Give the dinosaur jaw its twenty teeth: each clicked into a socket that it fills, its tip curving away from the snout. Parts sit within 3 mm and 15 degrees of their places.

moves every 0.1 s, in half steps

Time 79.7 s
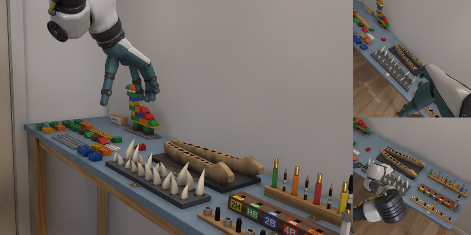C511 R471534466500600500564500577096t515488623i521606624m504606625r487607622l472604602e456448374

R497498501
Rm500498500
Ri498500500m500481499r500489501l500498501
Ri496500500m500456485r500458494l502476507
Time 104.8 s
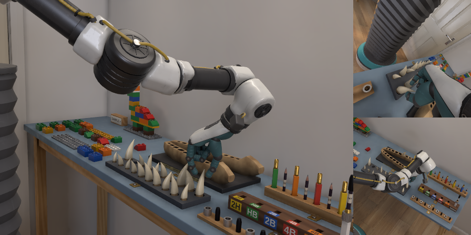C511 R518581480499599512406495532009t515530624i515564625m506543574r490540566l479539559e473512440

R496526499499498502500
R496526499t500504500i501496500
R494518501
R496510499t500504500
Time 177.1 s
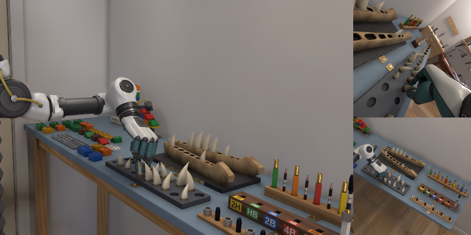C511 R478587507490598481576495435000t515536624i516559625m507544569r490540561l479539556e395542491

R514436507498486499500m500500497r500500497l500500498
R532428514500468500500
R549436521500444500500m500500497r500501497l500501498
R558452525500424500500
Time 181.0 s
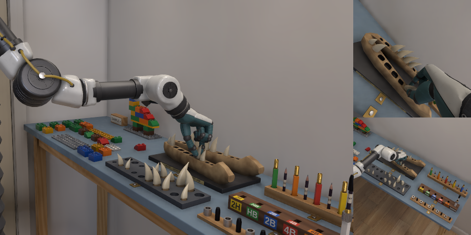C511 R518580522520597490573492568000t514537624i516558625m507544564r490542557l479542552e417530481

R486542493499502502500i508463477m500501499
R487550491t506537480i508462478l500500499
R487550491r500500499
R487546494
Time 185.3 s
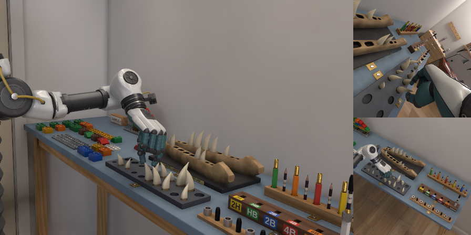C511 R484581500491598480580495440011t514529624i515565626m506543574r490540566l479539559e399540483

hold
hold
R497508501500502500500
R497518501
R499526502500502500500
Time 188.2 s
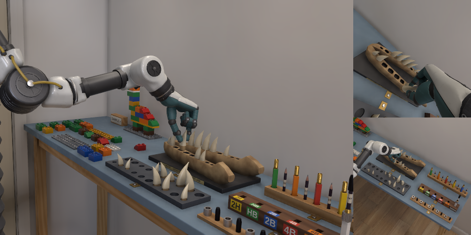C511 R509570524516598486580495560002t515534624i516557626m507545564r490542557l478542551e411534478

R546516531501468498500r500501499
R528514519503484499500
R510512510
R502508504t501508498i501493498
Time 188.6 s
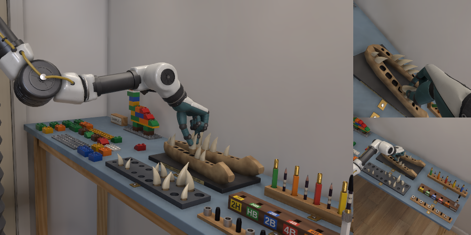C511 R515574528518598489573494568002t515534624i516557626m507545563r490543556l478542551e416530483

Rt500505499i500495499m500500501r500500501
Rt501505499m500500502r500499502l501499501
Rm500499503l501499502
Rr500499502
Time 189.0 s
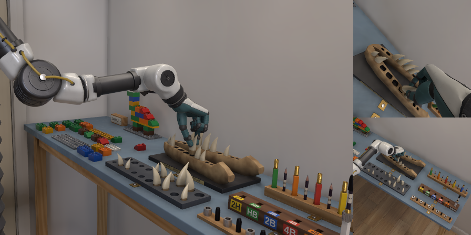C511 R515574528518598489573494568003t515533624i516558626m507544565r490542558l479541552e416530484

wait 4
R496496499
hold
R497496498
hold
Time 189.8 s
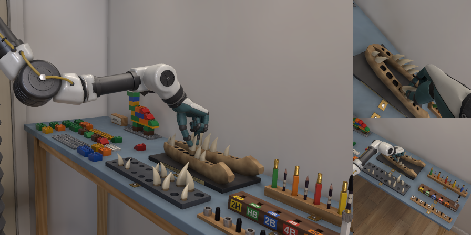C511 R515574528518598489573494568003t515533624i516558626m507544566r490542559l479541553e416530484

hold
hold
R497496501499502497500
R496498499500506493500
R494500501
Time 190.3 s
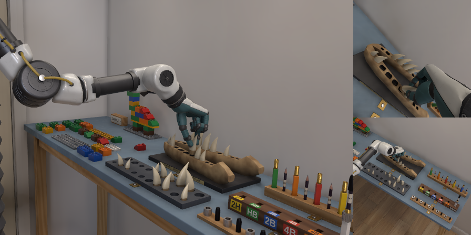C511 R515574528520597488574493567003t515533624i516558626m507544566r490542559l479541553e415531483

R496504499
R499506502
R497508501
R497504501
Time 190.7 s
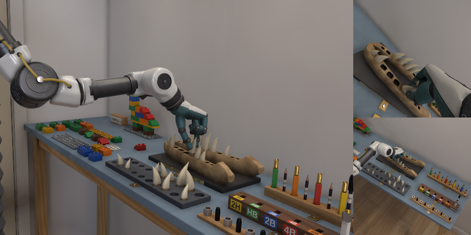C511 R515576528521597488575492566003t515533624i516558626m507544566r490542559l479541553e415532484

hold
hold
hold
R497504501500506500500t500510497i502490496m500500501l500500501
R497510501500510500500t501516494i503483493m500501500
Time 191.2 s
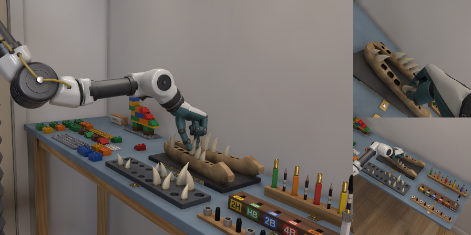C511 R515577528521597488576492565002t515533624i516557626m507544566r490542559l479541553e414532484

R497512501500508500500t501520493i503481492m500501498r500500498l500501499
R496506499t502520493r500501498
R496504499t503521492i504479491m500500498l500501498
R495506497t504525490i505475488m500500498r499501498
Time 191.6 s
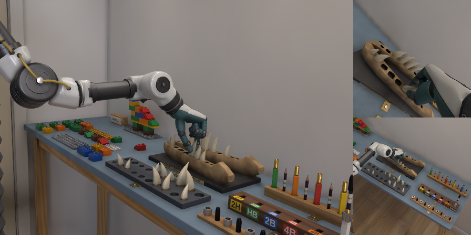C511 R515579528520597488578492562001t514535624i516557625m507545564r490543557l478542552e414532486

R493518496t505529487i506471485l500500499
R490532493t505532485i507468482
R486542493t506535482i508465479
R485550490t507538480i509462476
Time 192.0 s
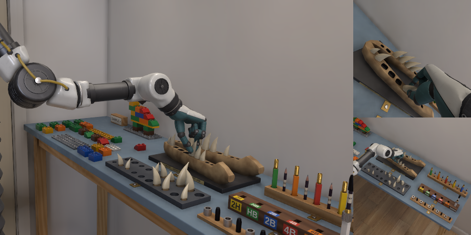C511 R514579528523597488578489562000t513537623i516558626m507545563r490543556l478542551e413532485

R487552491t507537480
R488546492
R493528496
R498510499
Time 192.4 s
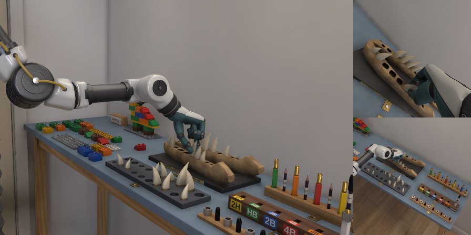C511 R514580528523597489578489562000t513539622i516560626m507545563r490543556l478542551e413533485

R502496501
R502486501
R501486503
hold
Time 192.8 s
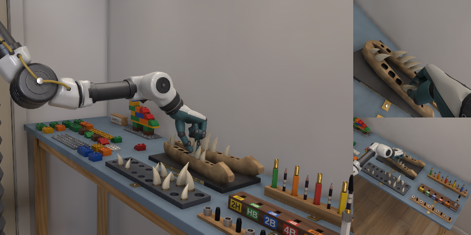C511 R514579528520597488578492562000t514537623i516558625m507545563r490543556l478542551e414532485

hold
R499486502t504529486i506469485
Rt501510497i502489497
R497484501t500499500i500501500
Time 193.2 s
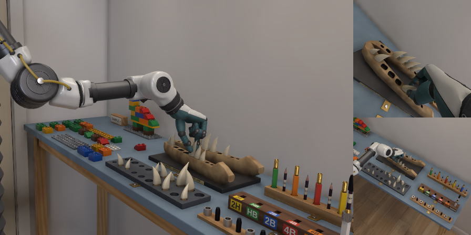C511 R515578528520597488578492562001t514535624i516558626m507545563r490543556l478542551e414532485

R497482501t500498500i499504500
R496472499500504500500t500497499i499505499
R491468499499510502500t500495500i499505500m500499505r500498503l501498502
R483456493499528502500m500499504r501497504l501497503
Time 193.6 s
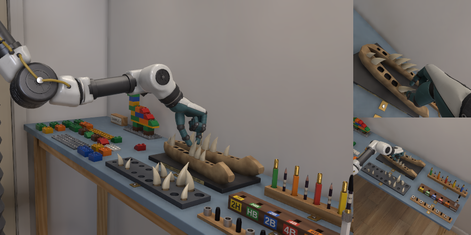C511 R514573528519597486581492558008t514531623i515563625m507544565r490542558l478540552e414532485

R470450487499548502500t501497501m500499508r500498506l501498505
R461462479500566500500t501499501
R457480471500574500500m499501504l500500503
R459502468501578503500m499500502r500500502
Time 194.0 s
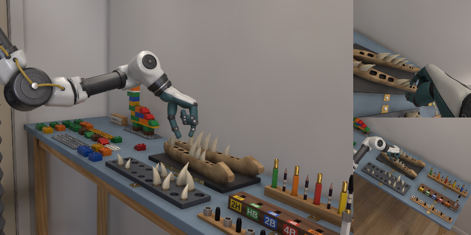C511 R507567523511597480598492518010t515529625i515564626m506544572r490540563l478539557e409535488

R465514466501578503500m500500502r500500502l500500502
R470522465499578502500m500500502r500500502
R473528465499576502500r500500502l501500502
R473530465501576503500m500500501r500500502
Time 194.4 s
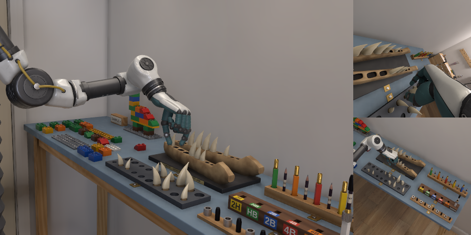C511 R501572516499598478594494465010t515529625i515564626m506544574r490540565l479539559e408535495

R470534463501572503500
R467536463499560502500
R466538465499546502500
R475530476500528500500
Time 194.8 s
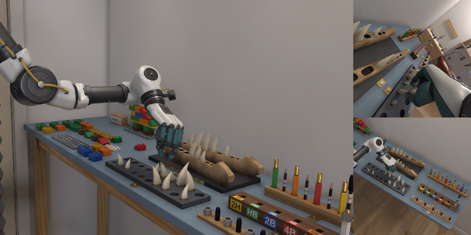C511 R495580509490598481574495433010t515529625i515564626m506543574r490540566l479539560e409534498

R487520487
R493508496
hold
hold
hold
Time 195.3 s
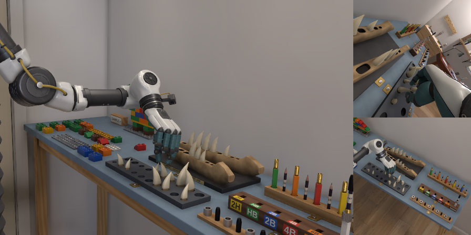C511 R494582508489598481572495431010t515529625i515564626m506543574r490540566l479539560e409534498

R497508501500498500500
R497520501500496500500
R497528501
R498528499t500506500i501495500
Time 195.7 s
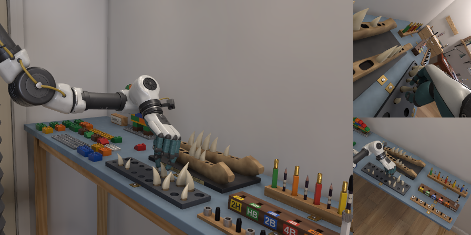C511 R494586508489598481573495432010t515529625i515564626m506543574r490540566l479539560e408535498

R499520502
R499510502t500506500i501494500
R497502501t500505500i500494500
Rt500501499i500498499
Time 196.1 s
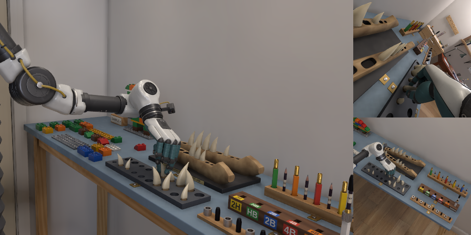C511 R494589508489598481573495432001t515535625i516559626m506543574r490540566l479539560e408534499

Rt501506498i501495498m500500499r500500499l500501499
Rt501510497i501492497m500500497r500500497l501500497
Rl501500497
R497486501i501492497m500500497r500500497l501500497
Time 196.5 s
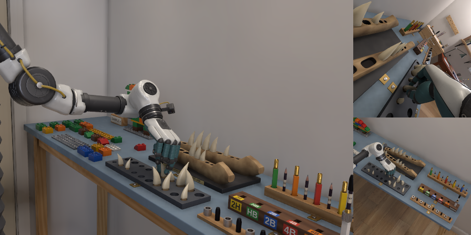C511 R494589508489598481573495432000t515536624i516558626m507544571r490540563l479539557e408534499

R497468501m500500497r500500497l501500497
R500444510500494500500m500500497
R504428527500486500500m500500497r500500497l500500498
R509424552500466500500
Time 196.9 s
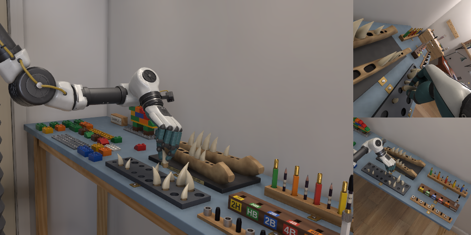C511 R495578511491598481578495437000t515536624i516558625m507544568r490540560l479539554e408535498

R517432579500442500500m500500497r500501497l500501498
R523450595500422500500
R527468596500416500500m500500497r500501498l500501498
R528486587501414498500
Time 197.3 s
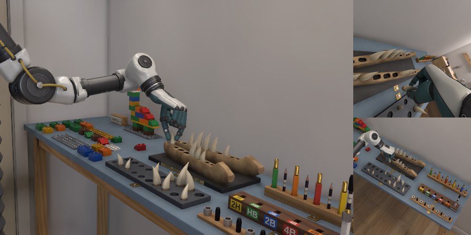C511 R500570529501597478599495484000t515536624i516558625m507544565r490541557l479540552e407534502

R527496581501414498500
R526504583501416498500m500501498r500501499l500501499
R527508586503418499500
R525510592503426499500
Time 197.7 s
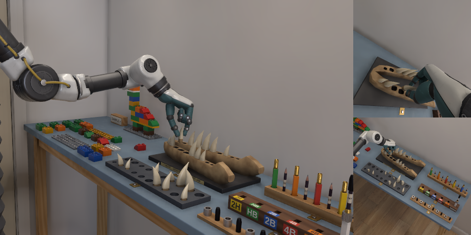C511 R506572546513598482592495540001t515536624i516558625m507545563r490542556l478541551e408533504

R521510594503438499500r499501499l500501500
R512510586503456499500
R506508562503476499500
R500508536
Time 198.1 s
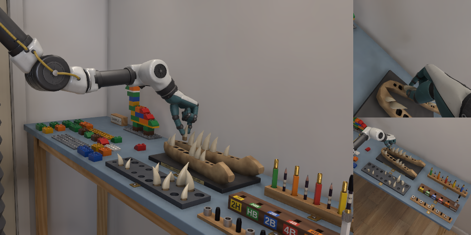C511 R510574561517598487578495562001t515536624i516558625m507545563r490543556l478542551e413527513

R498506513501498498500
R498504503
hold
hold
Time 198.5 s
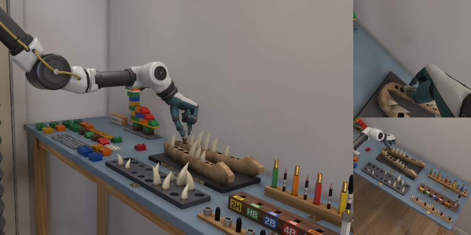C511 R510575562518598487578494563001t515536624i516558625m507545563r490543556l478542551e413526514

hold
R496496499499502502500
R495498497
R495500497499502502500
R497504498
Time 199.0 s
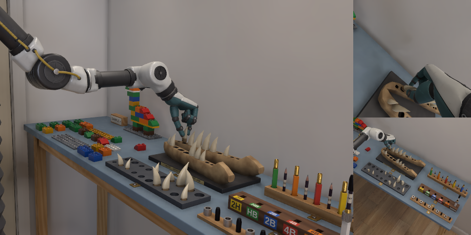C511 R509576562516598486578495562001t515536624i516558625m507545563r490543556l478542551e413526514

R497508501
R497510501
hold
hold
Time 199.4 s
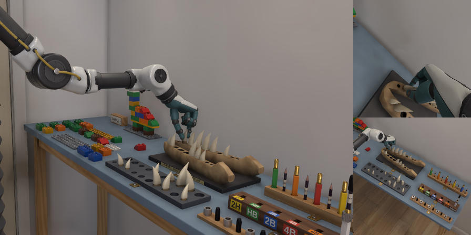C511 R509578562516598486579496562001t515536624i516558625m507545563r490543556l478542551e413526514

hold
R496508499500506500500t502512495i502488496m500500501r500500501
R494520498500510500500t503525489i504477490m500500502r500500502l501499502
R491528499500508500500t505537480i507465480r500500501l501499501
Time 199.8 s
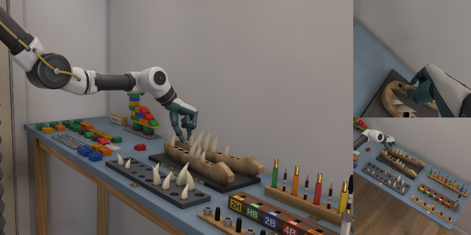C511 R509580562516598486581495558000t515538624i517558625m507545564r490542557l478541552e413526515

R491532496t506537479i508462477
R485542494m500500499r500501499
R484550492t507536480l500501499
R484550492
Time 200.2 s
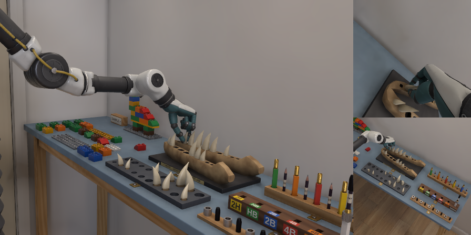C511 R509581562519597487581492558000t512540623i516559625m507545563r490543557l478542551e413526515

R487546491r500500499
R492528494
R497510498
R500496500
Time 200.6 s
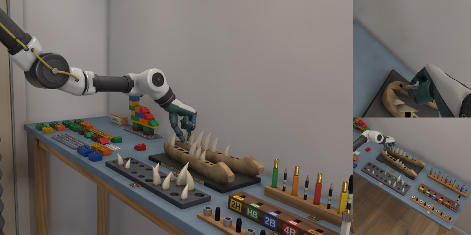C511 R509580562517598486581494558000t513539623i516559625m507545563r490543556l478542551e413526515

R500486500
R499486502
hold
hold
R497486501t505529486i506471485
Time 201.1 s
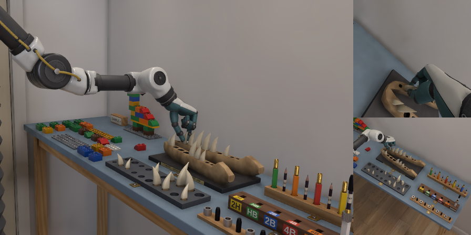C511 R509580562515598486582496558000t513538623i516558625m507545563r490543556l478542551e413526515

Rt502510497i502489497
R497484501t500499500i500501500
R497482501t500497500i500503500
R496472499t500496499i499505499
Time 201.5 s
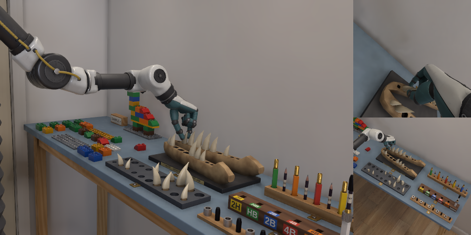C511 R509578562516598486581495558002t514535624i516560625m507545563r490543556l478542551e413526515

R491468499502498501500t501494500i499506500m500500502r500498503l501498503
R477456499501490503500i499503500m500499507r500497504l500499503
R460450495502480504500t501498501m499499511r500498509l501497508
R436454483504464505500t501504499i500496499m499499508
